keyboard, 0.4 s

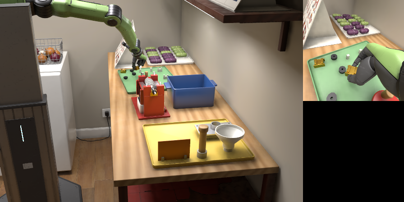R -104 687 2089, -29 93 22, 63 1 77, 11, tips 15 29 124, 15 66 125, 7 44 65, -10 41 57. Base. Camera 763, 0 40 91, 100 1 0

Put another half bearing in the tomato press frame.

> d6 r1 w12 k1 q3 l15 x11 middle 0 1 0 ring 0 1 -1
